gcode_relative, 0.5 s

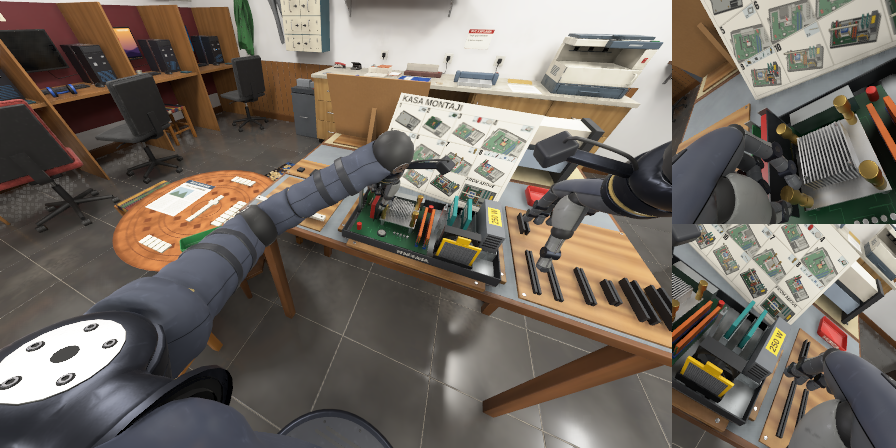R 499 -151 996, 0 0 -100, 100 0 0, 96, tips 15 -12 123, 21 106 124, 4 106 125, -13 107 122, -28 104 102. L 614 126 890, 0 0 -100, -96 -27 0, 0, tips 5 -39 123, 26 -55 123, 7 -44 73, -9 -40 65, -21 -40 59. Base. Camera 125 36 1262, 66 32 -68, 44 -90 0

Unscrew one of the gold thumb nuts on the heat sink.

T2 G91 G1 X0.0 Y0.0 Z0.0 A0.0 B0.0 C0.0 S0.2
T2 M100 (thumb) 5.6 -0.1 -1.2
T2 M100 (index) -1.6 0.7 -1.1
